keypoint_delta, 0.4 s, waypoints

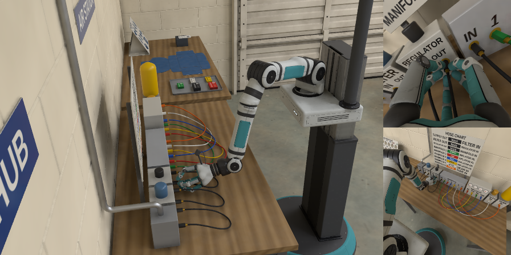R -105 1055 1386, -95 29 -9, 28 95 11, 21, tips 0 -20 144, 17 -5 144, 11 14 144, -11 14 143, -17 -6 144. Base. Camera 1118, -3 49 87, 100 5 0

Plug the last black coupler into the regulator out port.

R544469506493476498506523503t500490503i512496503m507511503r493510503l488496503 B499500500
